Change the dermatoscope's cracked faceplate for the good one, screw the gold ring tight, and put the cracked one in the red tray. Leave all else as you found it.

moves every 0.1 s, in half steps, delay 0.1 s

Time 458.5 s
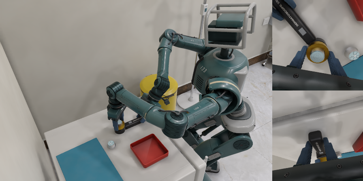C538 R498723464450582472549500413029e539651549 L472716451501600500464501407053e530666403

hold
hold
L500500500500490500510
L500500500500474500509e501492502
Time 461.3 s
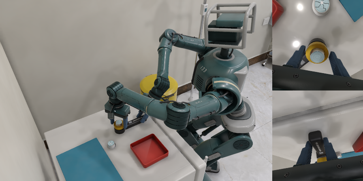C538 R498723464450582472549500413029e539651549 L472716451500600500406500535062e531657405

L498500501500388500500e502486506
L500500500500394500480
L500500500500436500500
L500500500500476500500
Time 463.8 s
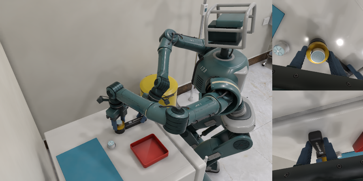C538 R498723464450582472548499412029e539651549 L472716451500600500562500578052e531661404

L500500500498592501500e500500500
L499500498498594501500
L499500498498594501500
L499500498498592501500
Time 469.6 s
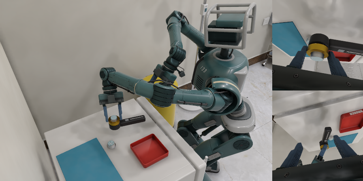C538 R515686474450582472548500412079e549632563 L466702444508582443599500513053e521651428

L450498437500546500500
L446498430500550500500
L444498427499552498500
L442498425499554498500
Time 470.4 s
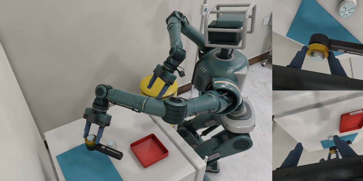C538 R515686473450582472548500412079e549632563 L443701414467582453582500442053e530655408

L451514439500550500500
L465536459500548500500
L478556478500544500500e510528476
L489552495500528500500e507518486
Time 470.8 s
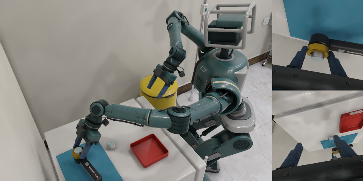C538 R515686474450582472548500412079e549632563 L432705401452582469554500416053e533661402

L498538501500512500500
L501524502
L500518500
hold
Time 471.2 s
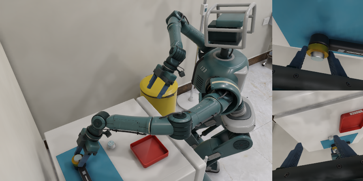C538 R515686474450582472548500412079e549631563 L431714401448582476542500409053e534664400

hold
hold
L500500500500500500500
hold
hold
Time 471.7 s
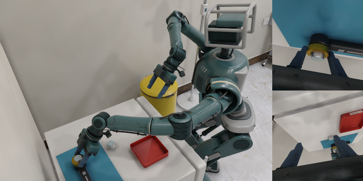C538 R515686474450582472548500412079e549631563 L431714401447581476542501409053e534665399

hold
L500498500
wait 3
L500500500500500500513
L500504500
L500508500499500498500
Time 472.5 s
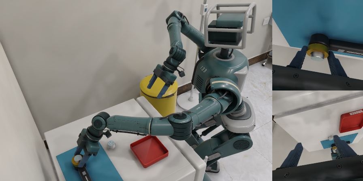C538 R515686474450582472548500412079e549631563 L431714401447582476542501409053e534665399

L500508500
hold
hold
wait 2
L500494500
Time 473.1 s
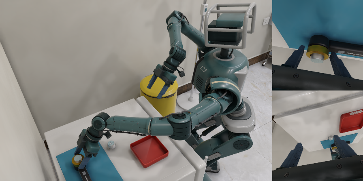C538 R515686474450582472548500412079e549631563 L431715401448582476542500409066e533665400

L500476500
L504458502501500497486
L516450513505500487500
L531454525510500476500
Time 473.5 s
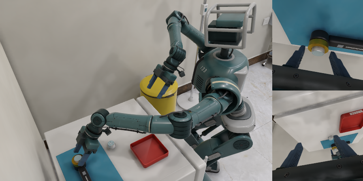C538 R515686474450582472548500412079e549631563 L432709401450583476543500410058e534663400

L548474540514500471500
L561494551516500470500
L574510559516500467500
L580514564517500464500
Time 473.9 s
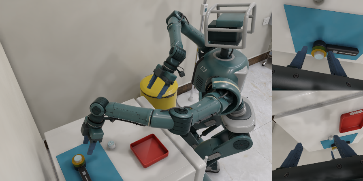C538 R515686474450582472548500412079e549631563 L443705410469594486542500409052e533660401

L582514568518500462500
L577514564517500464500
L560512549513498472500e501496502
L541508533509498482500
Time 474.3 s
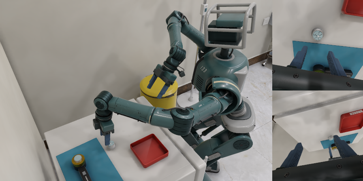C538 R515686474450582472548500412079e549631563 L460708424494600497542500409052e534660401

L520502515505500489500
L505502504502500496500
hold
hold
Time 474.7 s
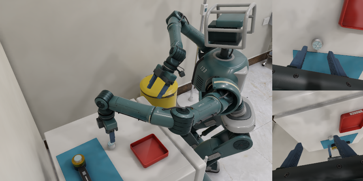C538 R515686474450582472548500412079e549632563 L464708427500600500542500409052e534659401

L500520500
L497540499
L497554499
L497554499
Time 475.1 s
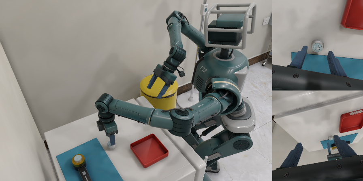C538 R515686474450582472548500412079e549632563 L463714427500600500543500410052e534661400

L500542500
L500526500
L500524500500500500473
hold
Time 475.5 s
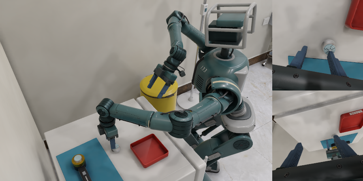C538 R515686474450582472548500412079e549631563 L463719427499600499543500410052e534663400

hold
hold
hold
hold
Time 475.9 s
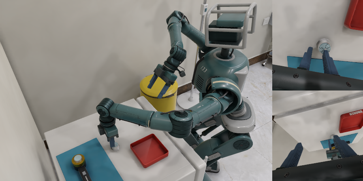C538 R515686474450582472548500412079e549632563 L463719426500600498543498410027e534663400

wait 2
L498514501
L498502501
L498492504
L499484503503500501526
L509480496
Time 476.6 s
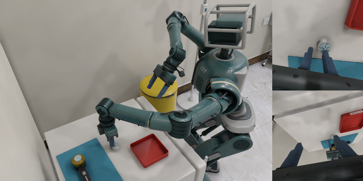C538 R514686474450582472548500412079e549632563 L463718427500600499543499409025e534663400

L518486490
L522492490
L520496491
L513498494e515494490
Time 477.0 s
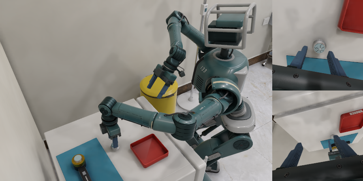C538 R515686474450582472548500412079e549632563 L467715425500600500543500410051e537663397

L505500497
hold
hold
L498518501
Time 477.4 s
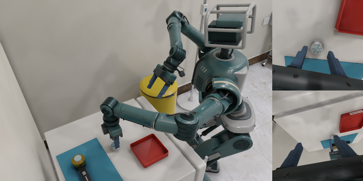C538 R515686474450582472548500412079e549632563 L468715424500600500543500410051e538662396

L497532502
L497534499
L499524498
L500512500
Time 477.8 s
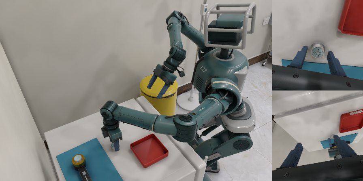C538 R515686474450582472548500412079e549632563 L467721424500600500543500410051e538664396

hold
hold
L500500500501500502473
hold
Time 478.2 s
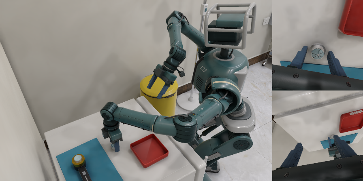C538 R515686474450582472548500412079e549632563 L467722425500600500543500410051e537664396

L500500500500500500500
hold
hold
hold
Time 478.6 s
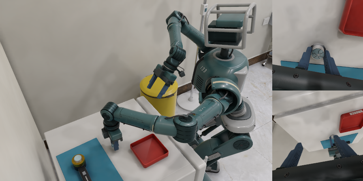C538 R515686474450582472548500412079e549632563 L467722425500600500543500410031e538664396

hold
L500500500500500500492
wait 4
L500482500
L500460500
L500446500
L502442499
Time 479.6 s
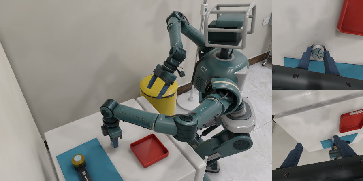C538 R515686474450582472548500412079e549632563 L467716425500600500543500410031e538663396

L513444498
L528454495
L545470491
L555484489
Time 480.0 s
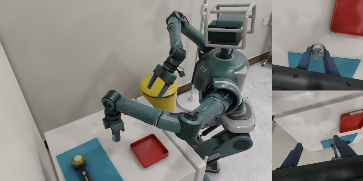C538 R515686474450582472548500412079e549632563 L472705424500600500543500410031e540660395

L563494489e546514464
L570500489e552518463
L582502486
L590504483
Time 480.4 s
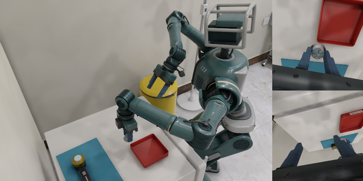C538 R515686474450582472548500412079e549631563 L486704421499600500543500410031e550663387

L590512483
L578520486
L552526491
L527530497
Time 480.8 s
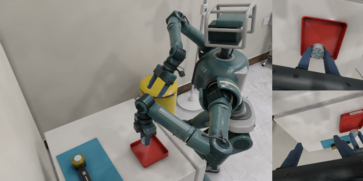C538 R515686473450582472548500413079e549631563 L504707417499600500543500410031e564674379

L509520499
hold
hold
L500512500
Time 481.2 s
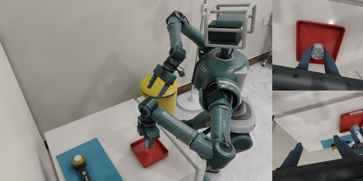C538 R515686474450582472548500412079e549631563 L506710417500600500543500410031e567678378

L500526500
L500534500
L500538500
L500530500
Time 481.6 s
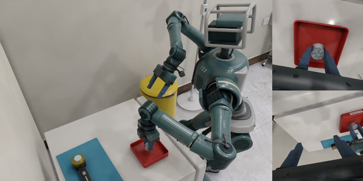C538 R515686474450582472548500412079e549631563 L506716417500600500543500410031e568679378

L500520500
L500514500
L500512500
L500508500
